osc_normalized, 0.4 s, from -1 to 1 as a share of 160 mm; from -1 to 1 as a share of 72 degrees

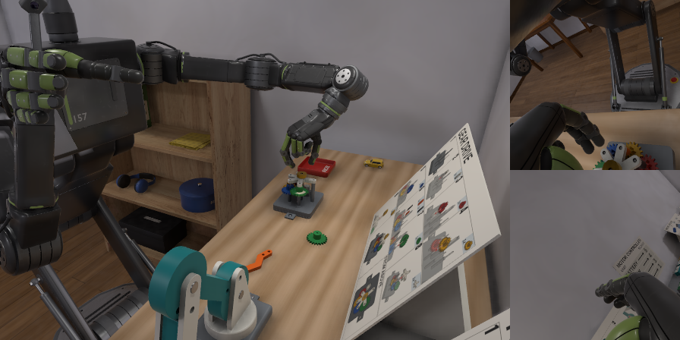R 537 -247 428, 95 32 -2, 32 -92 23, 96, tips 15 -12 123, 21 106 124, 4 106 125, -13 107 122, -28 104 102. L 505 282 127, 0 0 -100, 72 69 0, 36, tips 15 -21 124, 24 -72 126, 6 -72 125, -10 -40 66, -21 -39 59. Base. Camera 878 -458 491, -52 74 -43, 82 57 -1

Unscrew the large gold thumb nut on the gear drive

[0.000, 0.000, 0.000, 0.000, 0.000, 0.000, -1.00, 0.000, 0.000, 0.000, 0.000, 0.000, 0.000, 0.000, 0.000, 0.000, 0.000, 0.000, 0.000, 0.000, 0.000, 0.000, 0.018, 0.002, -0.161, 0.000, 0.000, 0.000, 0.24, 0.000, 0.000, 0.000, 0.000, 0.000, 0.000, 0.000, 0.000, 0.000, 0.000, 0.000, 0.000, 0.000, 0.000, 0.000, 0.000, 0.000, 0.000]
